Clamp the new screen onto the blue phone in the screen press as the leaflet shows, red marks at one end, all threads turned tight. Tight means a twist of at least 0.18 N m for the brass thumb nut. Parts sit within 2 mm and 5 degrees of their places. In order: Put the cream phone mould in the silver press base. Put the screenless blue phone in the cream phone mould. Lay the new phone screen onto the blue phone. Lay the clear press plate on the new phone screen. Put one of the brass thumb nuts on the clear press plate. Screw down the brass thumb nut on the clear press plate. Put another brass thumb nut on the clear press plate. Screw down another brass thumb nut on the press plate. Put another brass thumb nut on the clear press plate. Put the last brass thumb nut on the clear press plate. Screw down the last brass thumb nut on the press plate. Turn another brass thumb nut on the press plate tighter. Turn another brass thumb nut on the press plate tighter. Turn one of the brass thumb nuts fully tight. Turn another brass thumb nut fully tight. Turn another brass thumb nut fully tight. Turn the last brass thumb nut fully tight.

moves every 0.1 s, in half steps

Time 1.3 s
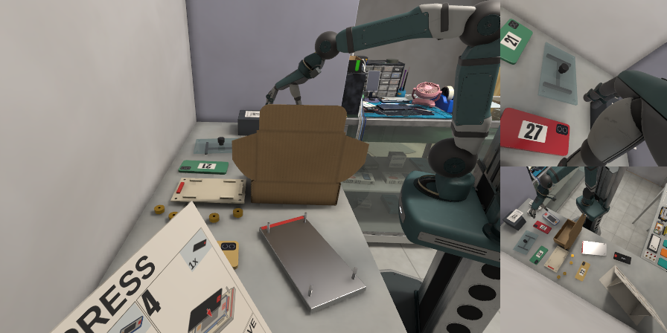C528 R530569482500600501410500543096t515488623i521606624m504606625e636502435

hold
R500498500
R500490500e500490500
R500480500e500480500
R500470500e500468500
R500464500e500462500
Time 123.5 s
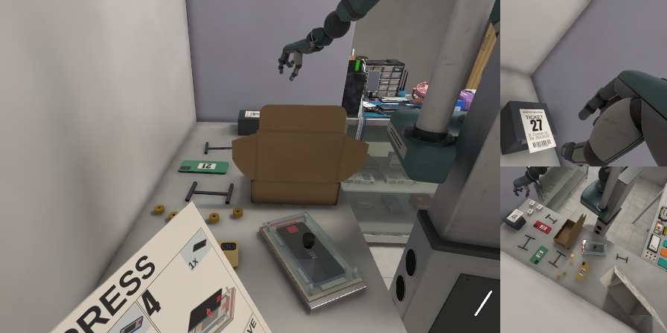C528 R534545514480596522439470573022t515521624i515573625m506544574e610449431

R498500501
B498501501
B496501510
B492501522
R500498496 B488501535
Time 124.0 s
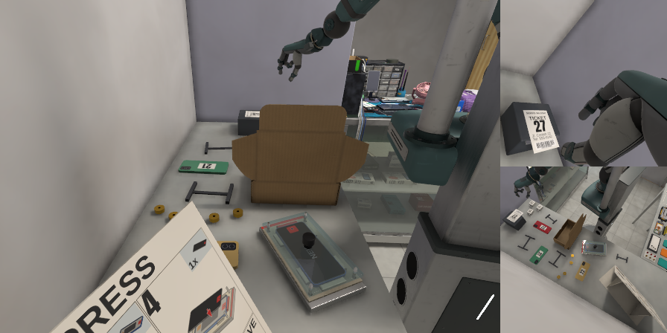C528 R533545512480596522438471573022t515521624i515573625m506544574e609449429

R498500496 B485500547
B482500559
R499500498 B479500568
B476499576
R501498497 B474499585
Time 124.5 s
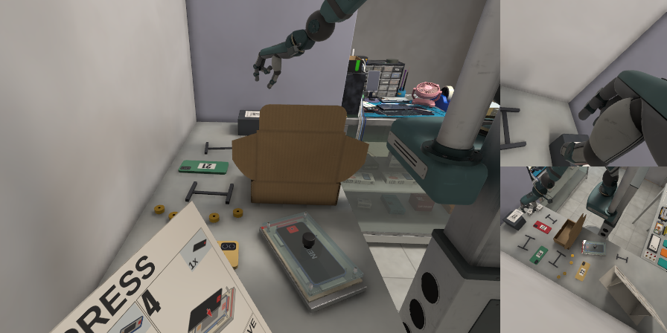C528 R512546484477596518427471562022t515521624i515573625m506544574e600449414

R499498496 B472498591
B471498594
B470497596
R502500500502500500500 B470497596
B471497593
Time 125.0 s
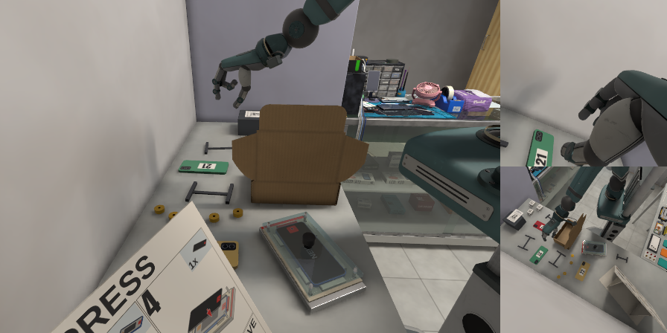C528 R484545424472596510411470534022t515521624i515573625m506544574e591449388

R502500500500500500500 B472497589
B473497584
B475497577
R500498500 B477497569
B480498559
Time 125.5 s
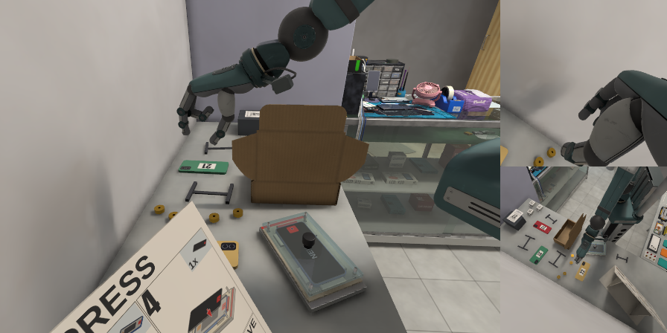C528 R478545373471596502405470511022t515521624i515573625m506544574e590449363

R501500504 B483498548
B487498537
B491498527
R499500502 B495498515
R498500504
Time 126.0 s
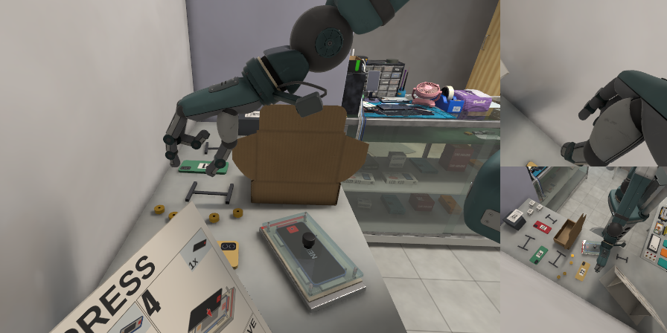C528 R480545343470596498405470497022t515521624i515573625m506544574e592449352

hold
hold
hold
hold
R489500521501504503500 B500500500
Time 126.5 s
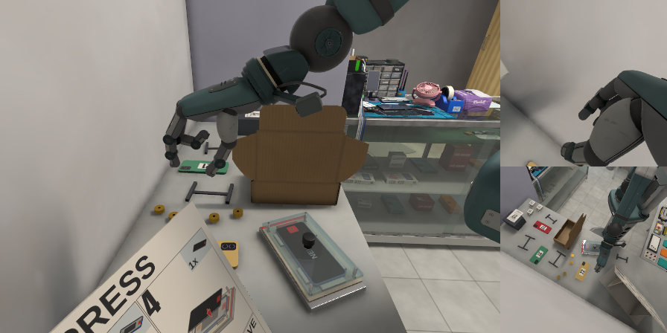C528 R480545343470596498405470497022t515521624i515573625m506544574e592449352

R476500546500508506500
R466500570501512509500
R462500586501514509500
R464500596502516512500
R465500598502516512500
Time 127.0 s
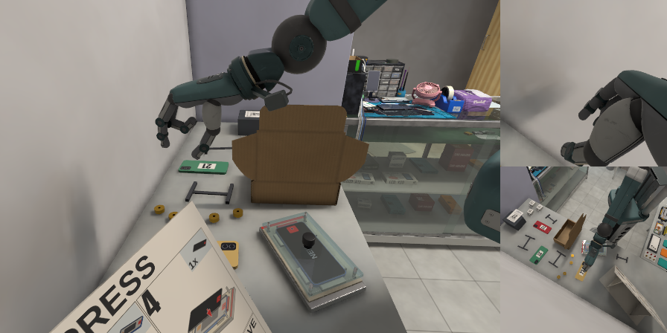C528 R471545361464593502407464507022t515521624i515573625m506544574e586452357

R469504600502516512500
R472510599502516510500
R476524594502514510500
R483544582502512510500
R492570551502508505500
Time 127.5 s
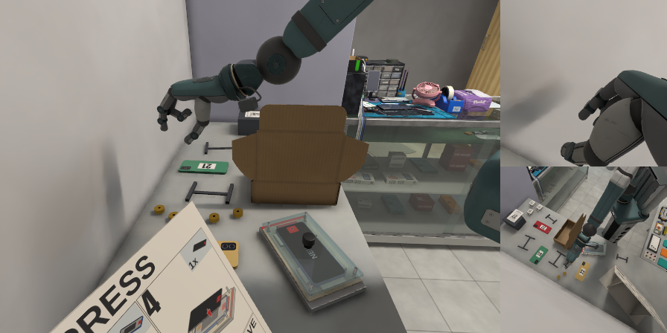C528 R464550385457590509412456518022t515521624i515573625m506544574e578459365

R498590521
R500602504
R502600501
R502590501
R502576501
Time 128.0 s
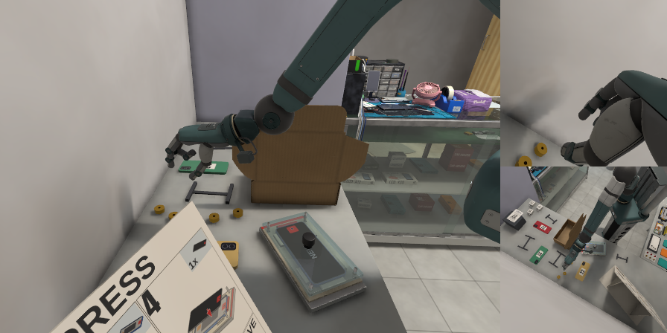C528 R463575388456589510413455519022t515521624i515573625m506544574e567472368

R502556501
R502536501
R500518500
hold
hold
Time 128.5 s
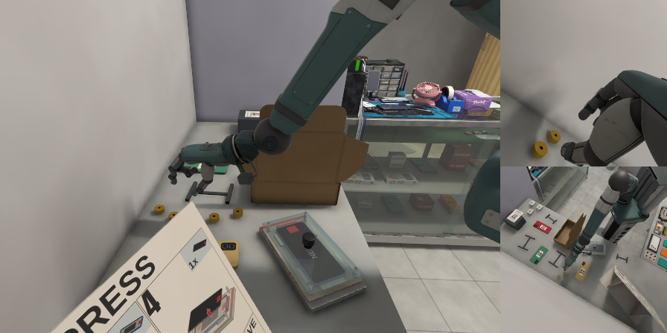C528 R463584388456589510413455519022t515521624i515573625m506544574e563478369

hold
R495508502499500493500
R488516504497500486500
R483522504495500481500
R483524504494500478500
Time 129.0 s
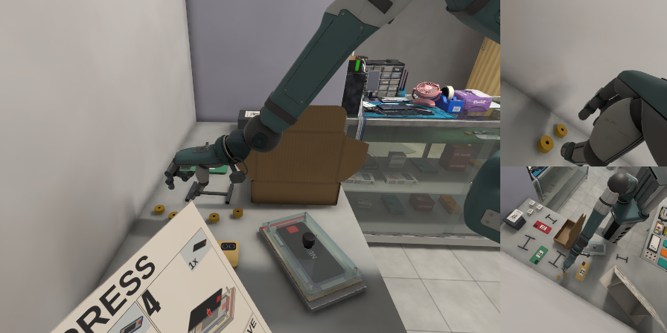C528 R462587388464593508409463520022t515521624i515573625m506544574e561480370

R481524503495500476500
R481524505495500476500
R481524505496500479500
R481528505496500479500
R481530505494500478500
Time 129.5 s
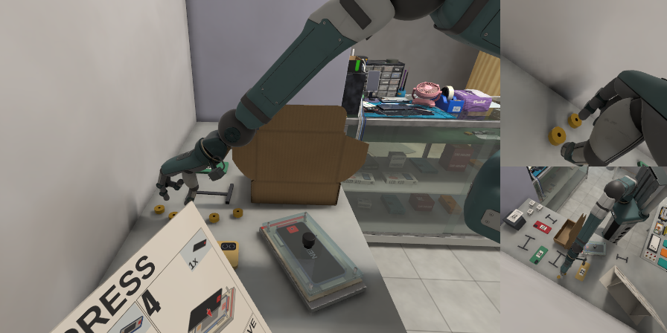C528 R457595389486599503403486521022t515521624i515573625m506544574e558487370

R481532505494500478500
R482536506496500479500
R485540505496500483500
R492538503498500490500
R497530501
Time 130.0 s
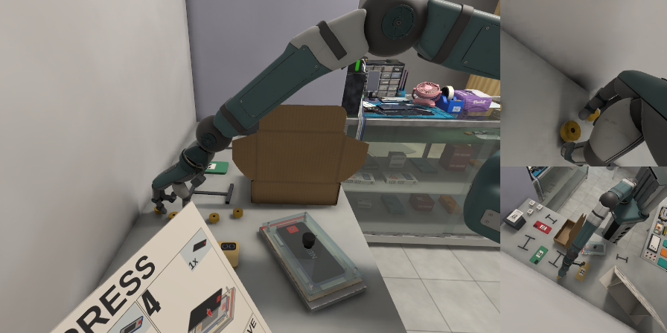C528 R454604390501600500402501522022t515521624i515573625m506544574e553500371

R500514500
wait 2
R500500500
Rt500505500i500496500
hold
Ri500496500
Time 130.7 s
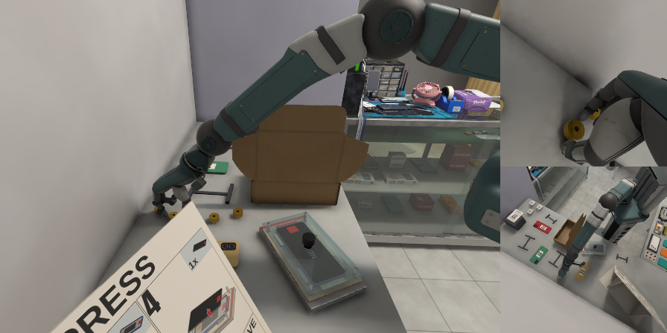C528 R454606390500600500402500521018t515524624i515570625m506544574e552501372

Rt500504500i500496500
Rt500504500i500496500
Ri500496500
Rt500504500i500496500
Rt500499500i500499500
Rt500504499i500496499m500500499
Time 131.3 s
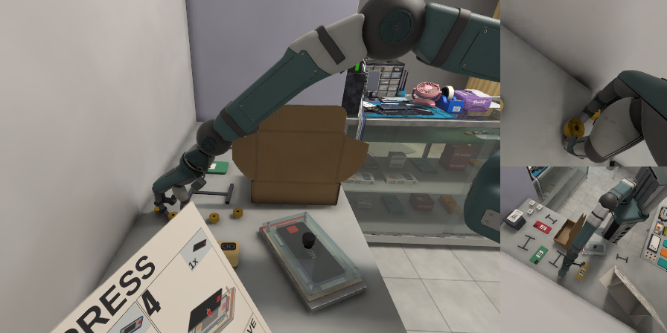C528 R454605390500600500402500521011t515528624i515566626m506544574e552501372

Rt501507498i501494498m500500497
hold
Rt501508498i501493498m500500497
R500494500m500500497
R500472500m500500497
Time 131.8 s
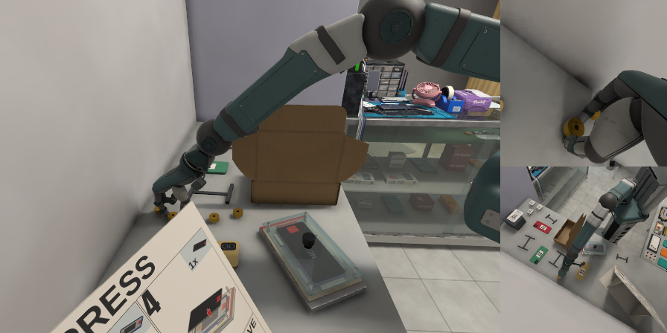C528 R454605390500600500402500521009t515530624i516565625m506544570e552501372

R503448499i501493498m500500497
R513424499i501492498m500500497
R530418500t500508498m500500497
R562438502500502500500t501509498m500500497
R591466501500504500500t501510498i501490498m500500497
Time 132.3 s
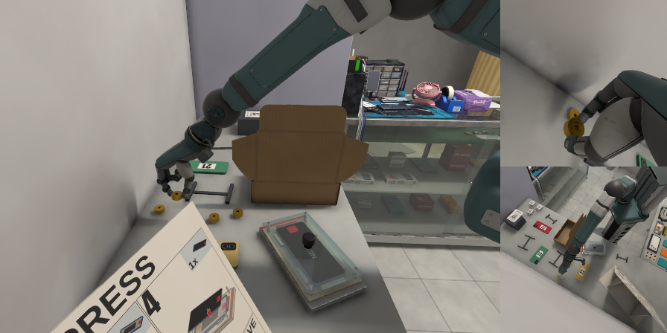C528 R460589390500600500402500522009t515530624i516564625m507544566e559484371

R604486500t501511497i501489497
R607496499499504497500t501511497i502488497m500501498
R609500498499504497500t501512497i502487497
R610500496499504497500
R609500494500504500500
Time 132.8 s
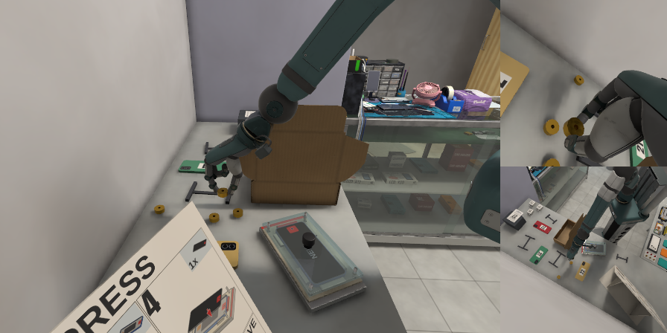C528 R488587389500600500403500526009t515530624i515564625m507545563e572467370

R609500494500504500500
R608502491499504497500
R608500491499504497500
R607502488499506497500
R605506488
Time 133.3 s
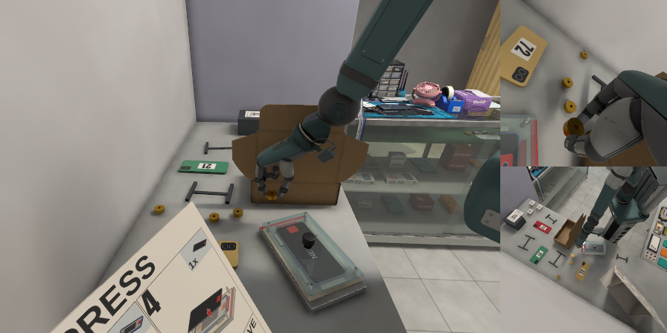C528 R516587386500600500405500530009t515530624i515564626m507545563e583456369

R592514489501504498500
R574522490
R545526495500502500500
R522528499
R509518499
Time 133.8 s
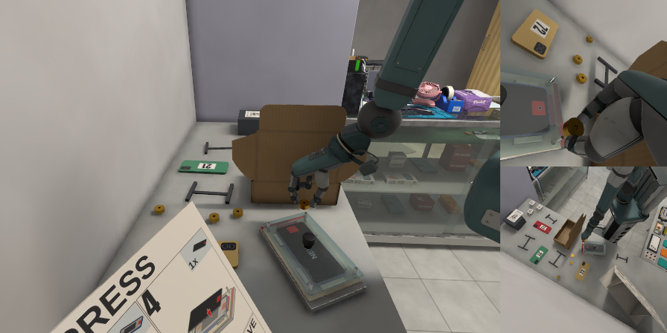C528 R532592384500600501405499532009t515530624i515564626m507545563e585455370

R502508501
hold
hold
R503504499498502499500
R507508499
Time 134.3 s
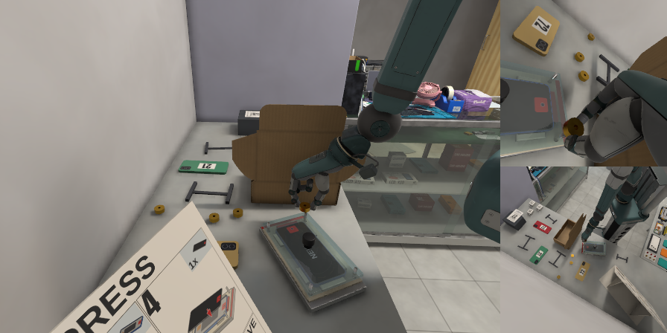C528 R533594384500600500405500532009t515530624i515564626m507545563e584456371

R507510499
R502510501
hold
R500502500t500513497i502487496
hold
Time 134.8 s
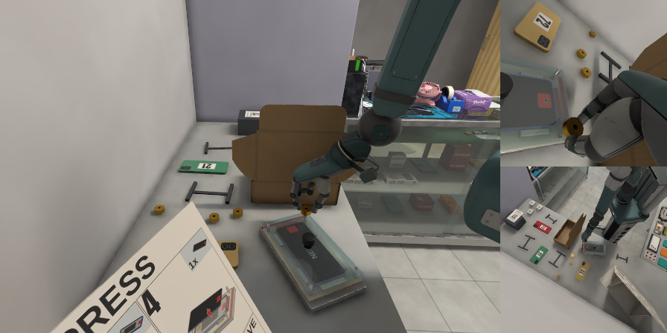C528 R534596384500600500406500533008t515530624i515563625m507545563e582457371

hold
Rt501507498i501493498
Rt501500500i501500500
Rt500497500i500502500
Rt500496500i500504500
Rt500493500i500506500m500500502
Ri500506500m500499506
Ri500503500
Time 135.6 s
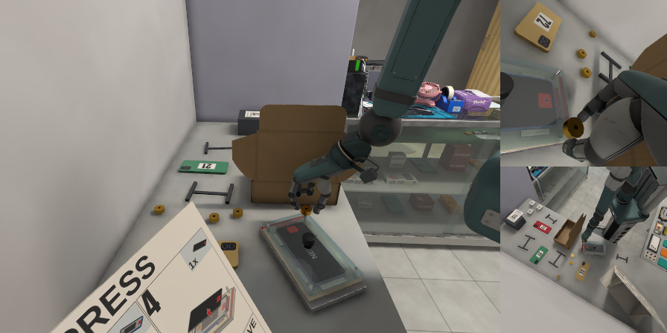C528 R534596384500600500406500533018t515524625i515570626m507544565e582457371

Rm500500506
Rm500500506
hold
R499500497
R498500495m500500502
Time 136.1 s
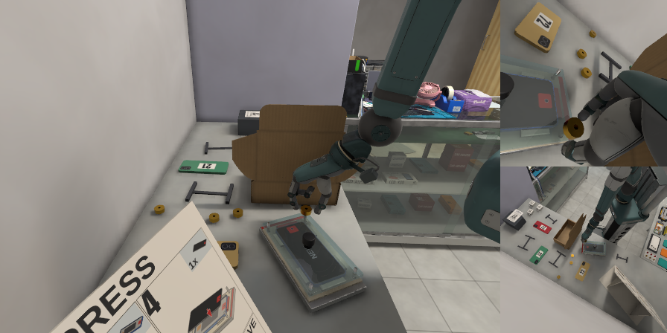C528 R534596384500600500405500533020t515522625i515571626m507544573e582457371

hold
R499500497
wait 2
R500500500500500500500
Rt501506500i500494500
hold
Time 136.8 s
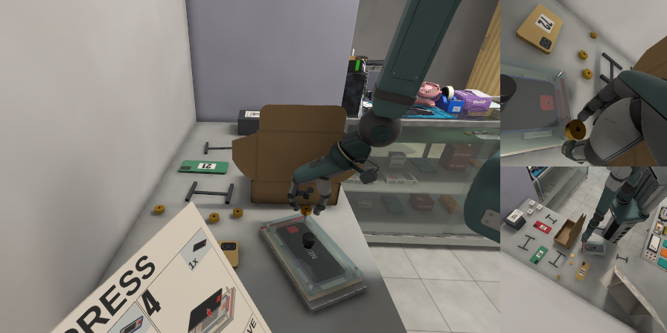C528 R533596383500600499405500532016t515525625i515568626m507544574e582458371

Ri500494500
Rt500505500i500494500
Rt500501499i500497499
Rt500505498i501494498m500500499
Rt500509497i501490497m500500497
Rt501511498i502489497
Rt501510498m500500497
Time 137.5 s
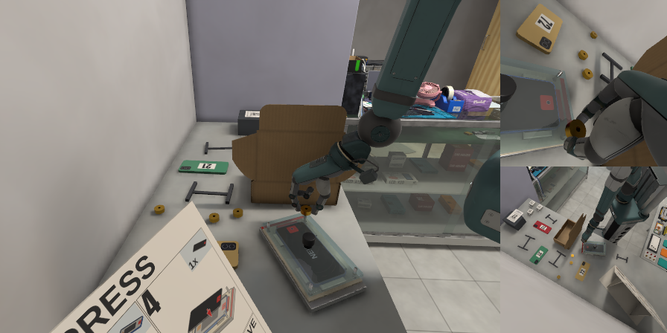C528 R533596383500600499405500532011t515528624i515564625m507544572e582458371

Rm500500497
Ri501490497m500500497
Rm500500497
hold
Rm500500497
hold
Rm500500497
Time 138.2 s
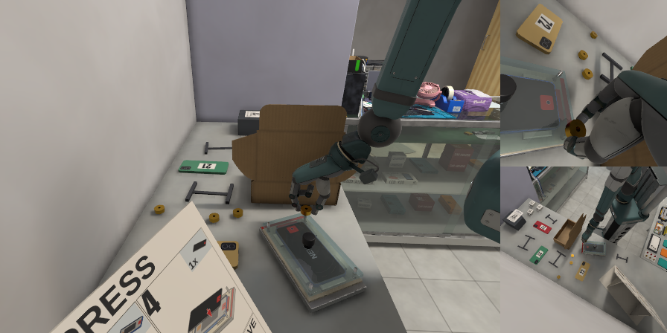C528 R533596383500600499405500532011t515528624i515564625m507544566e582458371

hold
Rm500501497
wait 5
Rt501505499i501495499m500500501
Rt500496500i500504500m500500502
Rt498495500i501505500m500500503
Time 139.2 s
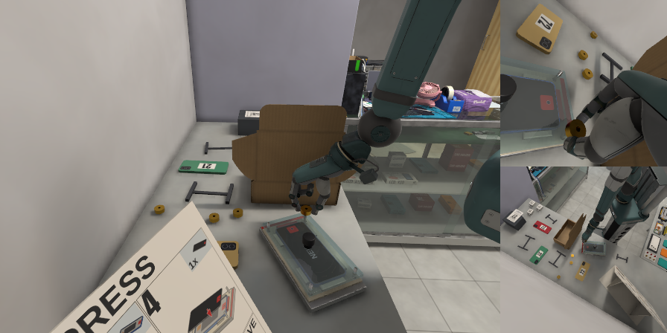C528 R533596383500600499405500532012t515528624i515565625m507545564e582458371

Rt493497500i507503500m500500503
Rt487502500i512498500
Rt485507500i514493500m500500502
Rt490508500i510492500
Rt498509500i502491499m500500502
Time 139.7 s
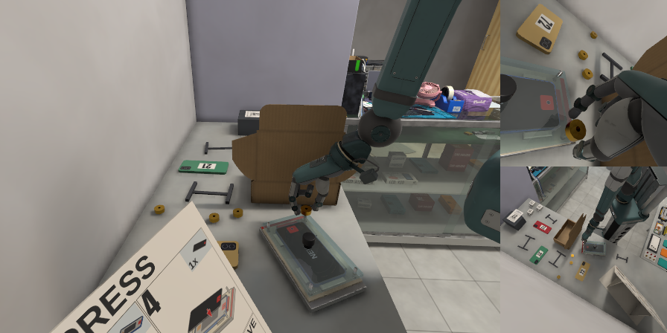C528 R533596383500600499405500532011t501528624i529564626m507545567e582458371

Rt506511499i496489497
Rt509512499i493488497
Rt510507500i495492498
Rt510505500i495493498
Rt510506499i495493497m500500501
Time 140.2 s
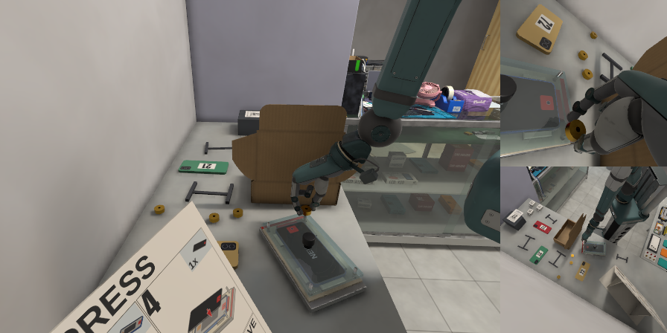C528 R533596383500600499405500532002t503534625i528558626m507545569e582458371

Rt510507498i494493497
Rt511507497i494492496
Rt511508497i493492496
R502500501t511509497i494491496
Rt510510497i495490497
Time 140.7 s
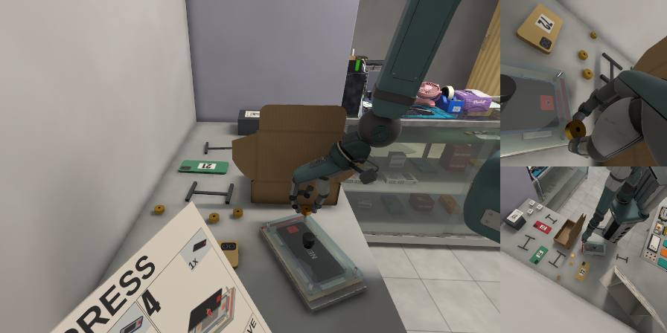C528 R533596383500600499405500532009t510530625i520563625m507545569e582458371

Ri497490497
Rt503498500i498502500
Rt501495500i499505500
Rt500494500i500505500
Rt495496500i504503500
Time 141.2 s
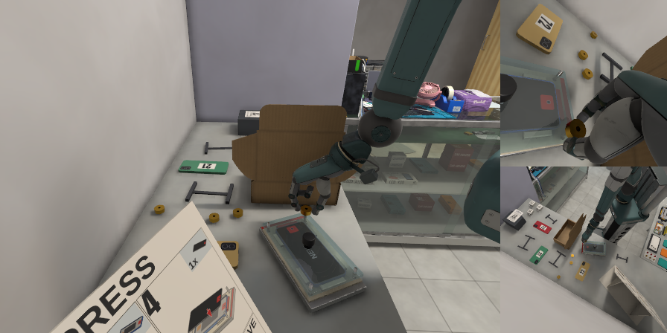C528 R533596383500600500405500532015t515526625i515567625m507545569e582458371

Rt489500500i510499500
Rt485505500i514495500
R500500500t487508500i513493500
Rt495509499i506492499
Rt503511499i498490498
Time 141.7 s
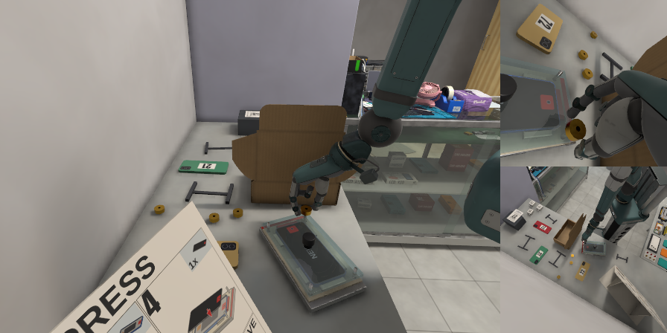C528 R533596383500600499405500532008t499531625i532562625m507545569e582458371

Rt509512499i493488497
Rt511507500
hold
Rt509505499i495493497
Rt509506498i494493497
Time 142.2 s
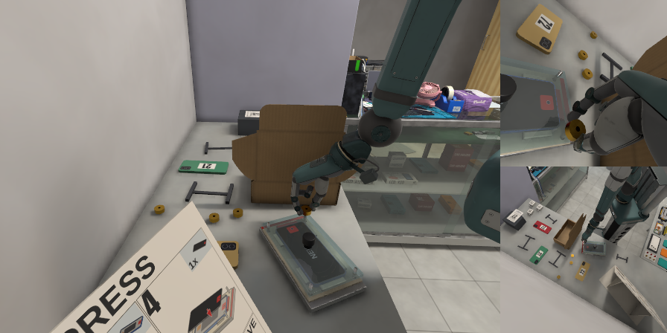C528 R533596383500600499405500532001t504535625i528558625m507545569e582458371

Rt510506498i493493497
Rt511507498i493492497
Rt511508497i494492496
Rt511509497i495491497
hold
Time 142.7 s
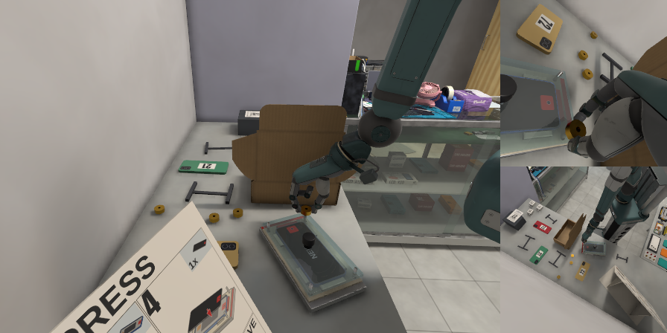C528 R533596383500600499405500532009t511530624i518563625m507545569e582458371

Rt504499500i497501500
Rt502496500i498503500
Rt501494500i499505500
Rt498496500i502504500
Rt492499500i508501500
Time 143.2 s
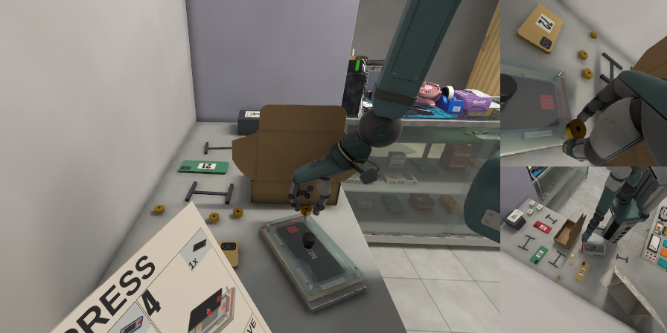C528 R533596383500600499405500532016t515525625i515567626m507545569e582458371

Rt486504500i513496500
Rt485507500i514493500
Rt491508499i508492499
Rt500510499i501491498
Rt508512499i495489497
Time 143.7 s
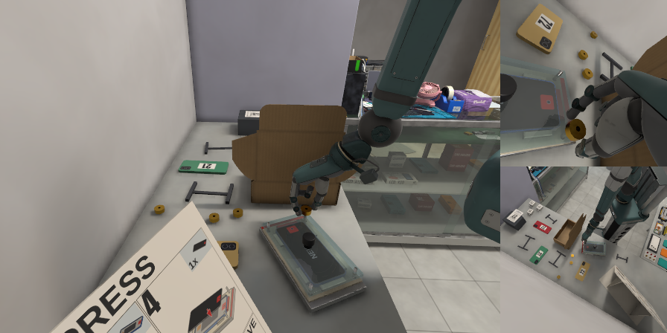C528 R533596383500600499405500532007t499531624i531561625m507545569e582458371

Rt509512499i493488497
Rt509506500i494492498
Rt509505499
Rt510505499i495493497
Rt510506498i494493496
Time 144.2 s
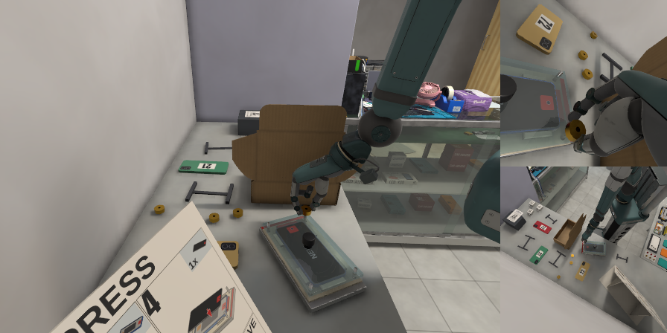C528 R533596383500600499405500532002t503534624i527559626m507545569e582458371

Rt511507498i494493497
Rt512508497i494492496
Rt511509497i494491497
Rt511510497
Ri497489497
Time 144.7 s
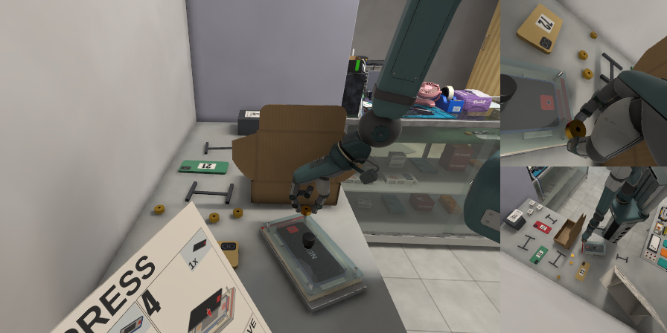C528 R533596383500600499405500532010t512529624i517564625m507545569e582458371

Rt503498500i498502500
Rt501495500i499505500
Rt499495500i501505500
Rt494497500i505502500
Rt488501500i511498500
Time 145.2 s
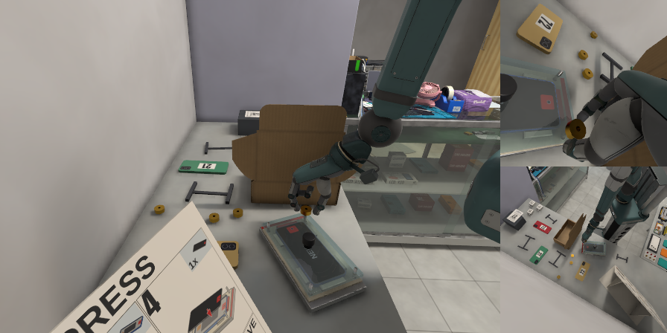C528 R533596383500600499405500532017t513525625i517569626m507545569e582458371

Rt485506500i514494500
Rt489508500i511492500
Rt496509499i504492499
Rt505511499i497490498
Rt509512499i493488497
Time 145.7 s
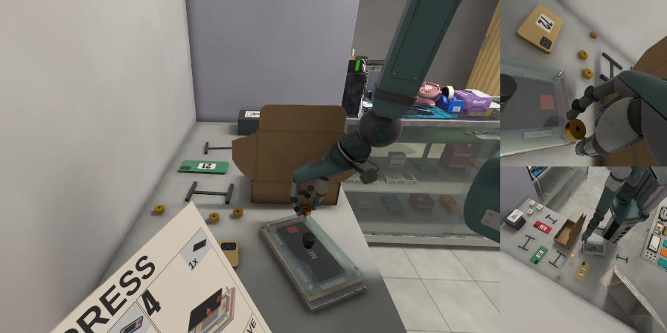C528 R533596383500600499405500532004t499533624i531560625m507545569e582458371

Rt510507500i494491498
Ri495492497
Rt509506499i495492497
Rt510506498i494492496
Rt512506497i494492496
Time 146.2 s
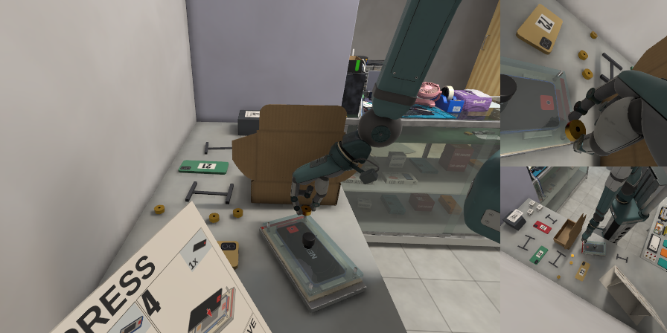C528 R533596383500600499405500532004t504534625i526560626m507545569e582458371

Rt512507497i494492496
Rt512508497i494491496
Rt511510497i495490496
Ri496489497
Rt503499500i497501500
